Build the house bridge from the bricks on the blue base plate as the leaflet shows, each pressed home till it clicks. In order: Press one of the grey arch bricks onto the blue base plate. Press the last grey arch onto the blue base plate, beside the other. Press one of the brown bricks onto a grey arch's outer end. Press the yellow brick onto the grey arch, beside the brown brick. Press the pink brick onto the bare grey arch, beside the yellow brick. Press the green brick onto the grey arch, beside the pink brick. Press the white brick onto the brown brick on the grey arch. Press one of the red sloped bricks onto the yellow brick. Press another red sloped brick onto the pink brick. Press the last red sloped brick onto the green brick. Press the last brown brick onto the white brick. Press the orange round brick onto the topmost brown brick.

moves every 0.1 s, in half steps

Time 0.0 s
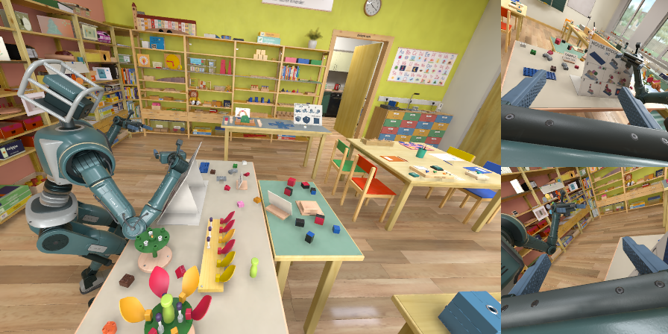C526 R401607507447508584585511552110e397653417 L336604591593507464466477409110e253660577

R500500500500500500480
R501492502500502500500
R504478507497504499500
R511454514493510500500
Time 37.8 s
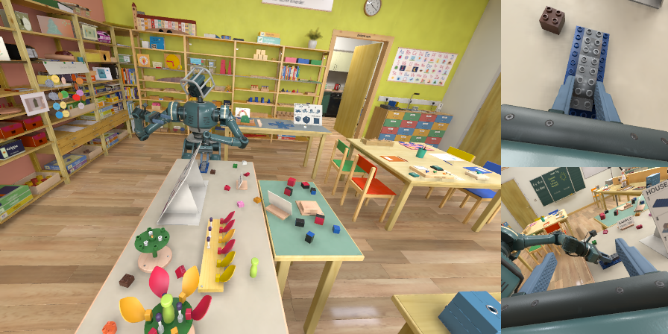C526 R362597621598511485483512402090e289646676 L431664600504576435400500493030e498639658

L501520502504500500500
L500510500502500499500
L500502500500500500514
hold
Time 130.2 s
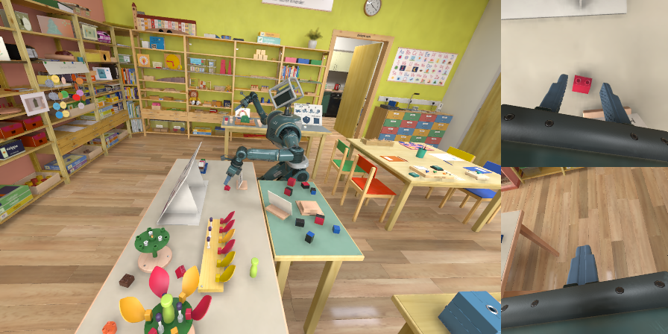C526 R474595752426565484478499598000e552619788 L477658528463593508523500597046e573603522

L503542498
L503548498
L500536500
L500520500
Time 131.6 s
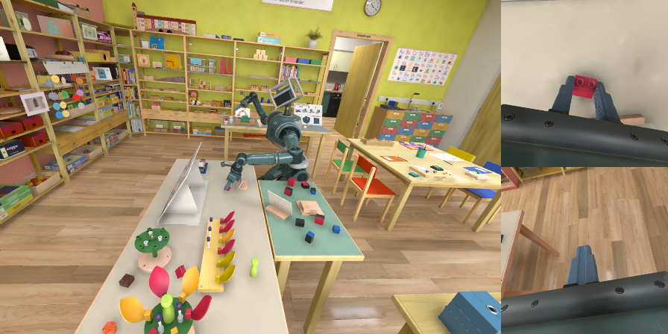C526 R474595752426565484478499598000e552619788 L478667528464593508522500598030e572605522

L500490500
L499476503
L495458515501508502500
L494444528503516501500
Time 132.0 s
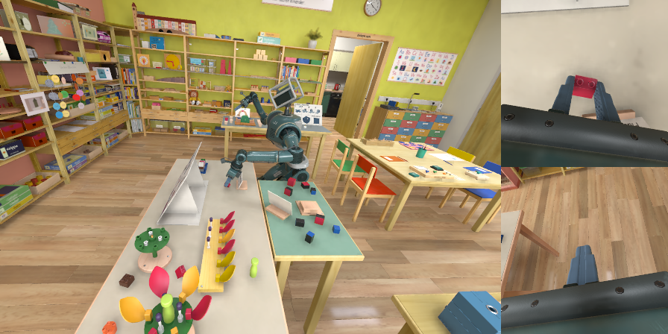C526 R474595752426565484478499598000e552619788 L477660530464593510526500597030e572604522

L497442543502524499500
L505450552500530500500
L511466543500524500500
L515484526500516500500
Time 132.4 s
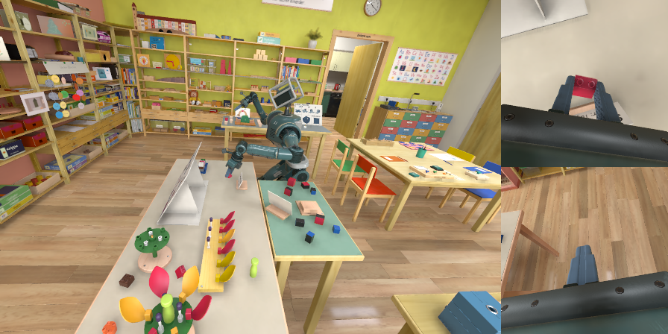C526 R474595752426565484478499598000e552619788 L478651539466593515542500591030e572603522

L509496513
L503500505
hold
hold
hold
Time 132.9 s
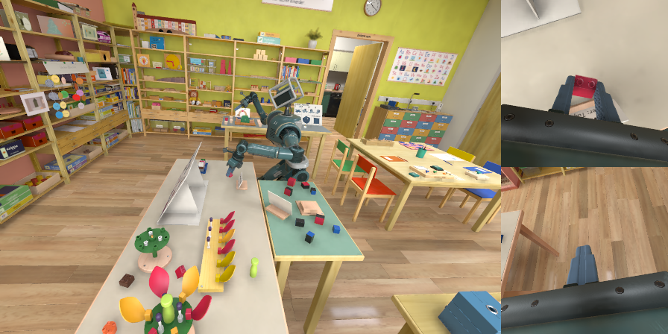C526 R474595752426565484478499598000e552619788 L480650541466593517545500589030e572603522

R500492500e500492500 L499492498e500490500
R500476500e500476500 L499476498e500476500
R500462500e500462500 L500462500e500462500
R500452500e501450502 L501454502e500456500
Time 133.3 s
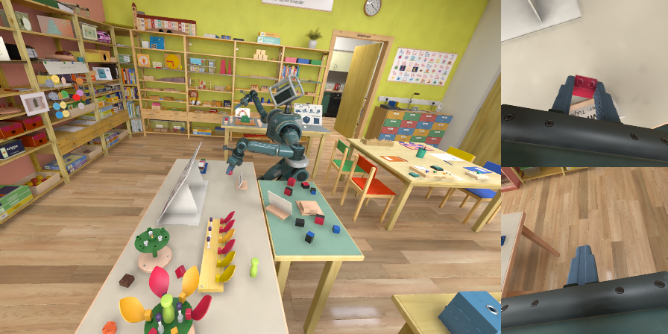C526 R474590752426565484478499598000e552614788 L480645540466593517545500589030e572598522

R500448500e502444503 L500448500e500456500
R500452500e501450502 L500452500e500458500
R500458500e500458500 L500458500e500458500
R500460500e500460500 L500458500e500458500
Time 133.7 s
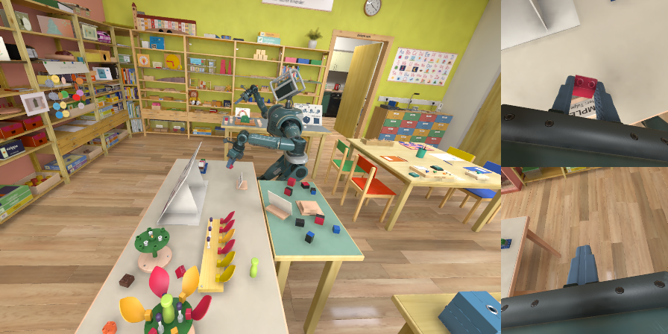C526 R474580752426566484478499598000e552602788 L480636540466593517545500589030e572588522

R500460500e500462500 L500460500e500460500
R500464500e499466498 L500466500e500462500
R500474500e497478495 L500474500e500462500
R500488500 L500488500e500476500
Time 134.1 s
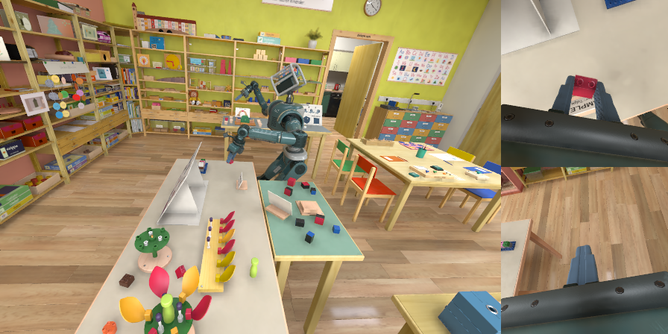C526 R474572752426565484478499598000e552595788 L480627540467593517545500589030e572579522

hold
hold
hold
hold
L500498500
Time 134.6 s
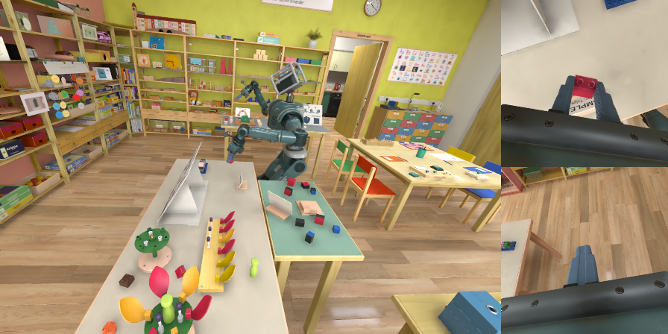C526 R474571752426565484478499598000e552595787 L480627540466593517545500589030e572579522

B500500492
B500499477
B500499460
B500499447
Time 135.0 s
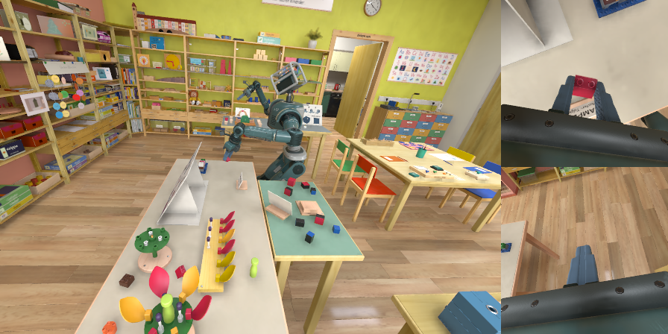C526 R481571760425565489485499599000e561595790 L472627548468593519551500586030e563579524

B500498439
B500498436
B500499439
B500499447
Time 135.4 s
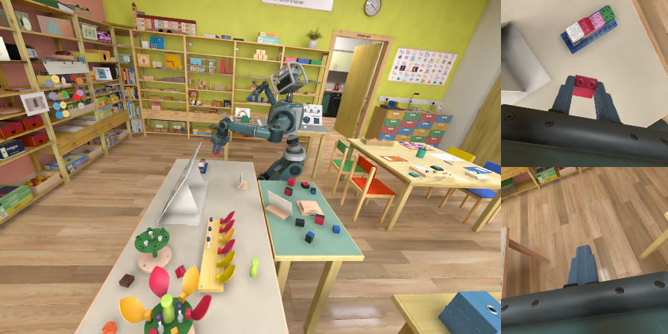C526 R502571779424565503504500600000e586595792 L453627572472593525566500575030e538579531

B500499459
B500499475
hold
hold
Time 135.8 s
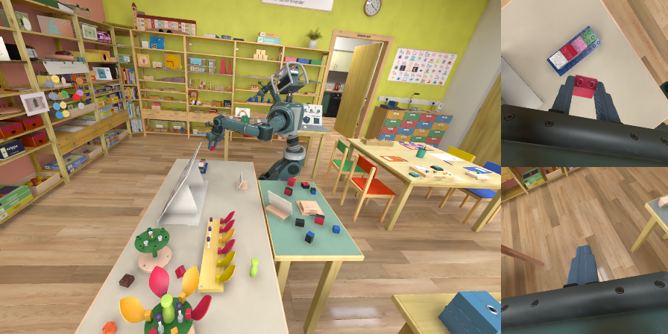C526 R513571786425565510513500599000e598595792 L446627584474593527572500569030e527579536

L497504502500504500500 B500500500
L492510505500510500500
L483520511500518500500
L475528514500526500500
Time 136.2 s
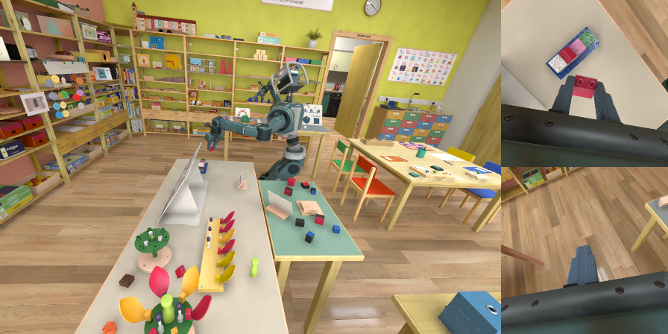C526 R513571786425565510513499599000e598595792 L445628585475593528576500565030e525580537

L472532516500530500500
L472532516500532500500
L470532517500532500500
L469532515500532500500
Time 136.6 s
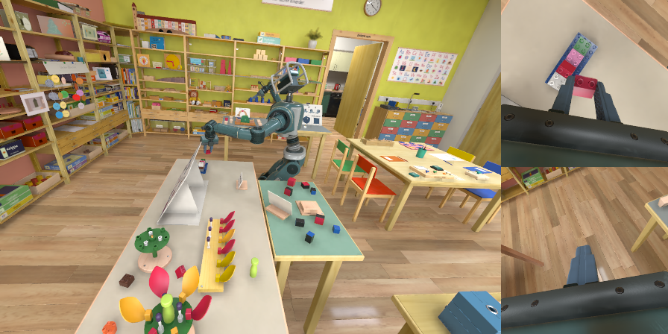C526 R513571786425565510513499599000e598595792 L438636589484593534591500543030e516587542

L469534515500532500500
L469534515500534500500
L471532514500532500500
L474528512500528500500
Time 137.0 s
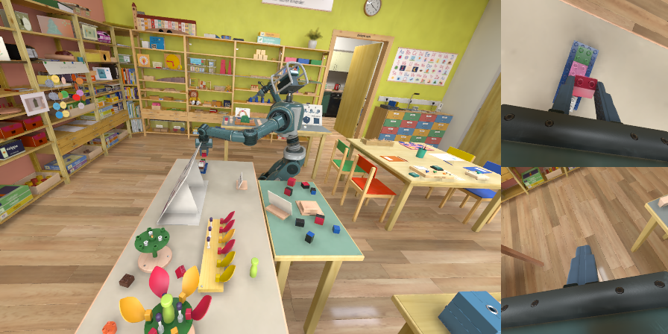C526 R513571786425565510513499599000e598595792 L431643592493593537598500518030e507593551

L482520509501520502500
L490512507501512502500
hold
L498502501
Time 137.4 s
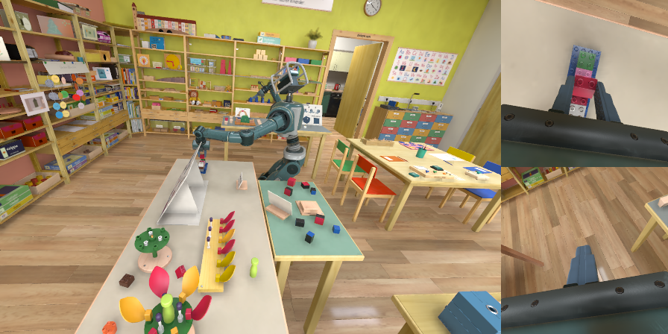C526 R513571786425565510513499599000e598595792 L428647594497592538600500508030e503595555

hold
hold
L499504510500502500500
L498508518
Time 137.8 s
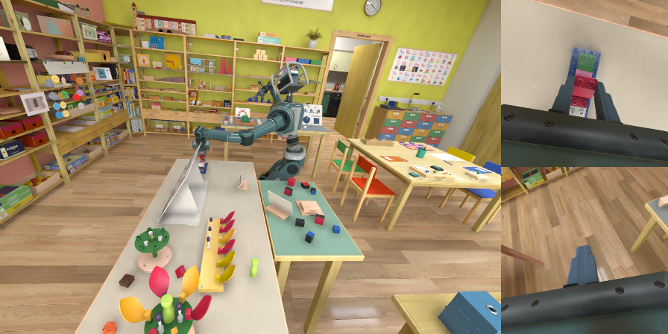C526 R513571786425565510513499599000e598595792 L428647595497592538600500507030e503595555

L498520516
L499528510501500502500
L500526504
L501520502
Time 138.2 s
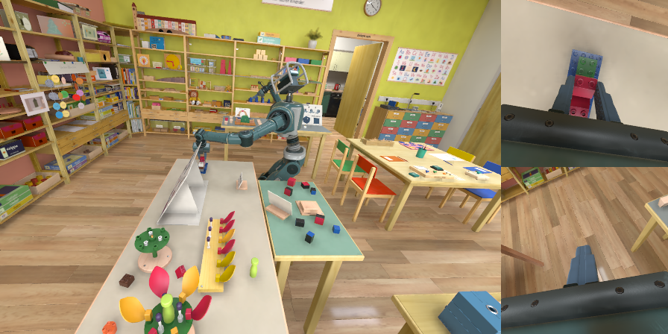C526 R513571786425565510513499599000e598595792 L428652597497592539600501507030e502597557

L500510500
hold
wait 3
L501502497
hold
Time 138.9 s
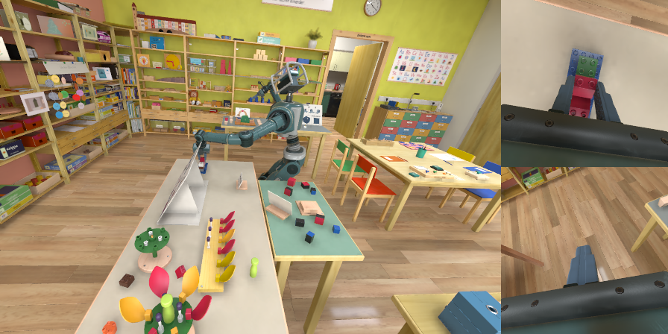C526 R513571786425565510513499599000e598595792 L428653597496592539600501507030e502597557

L501504497
L501508497
L500516500
L500524500497502499500
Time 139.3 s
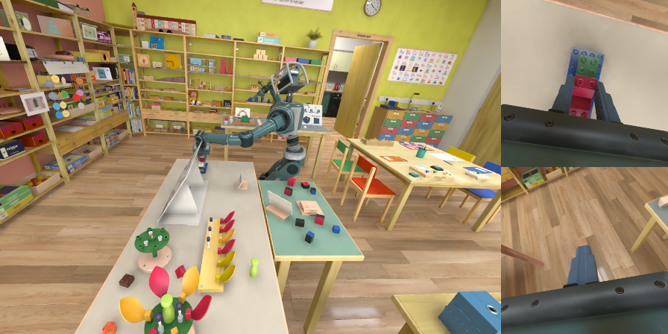C526 R513571786425565510513499599000e598595792 L428655596496592539600501507030e502598557

L502532499
L502540499497500499500
L502544499497500499500
hold
hold
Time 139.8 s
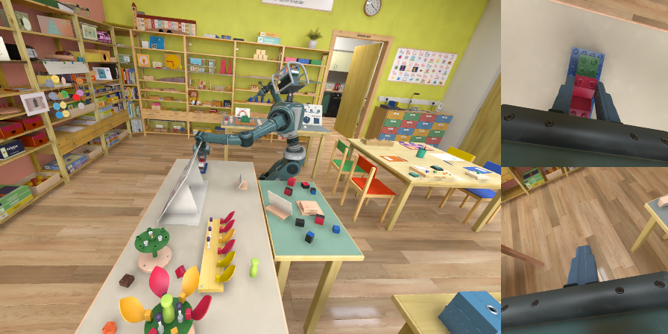C526 R513571786425565510513500599000e598595792 L428656597496592538600501507030e502598558

L502530499
L502518499
L500508500500500500500
L500502500500500500514
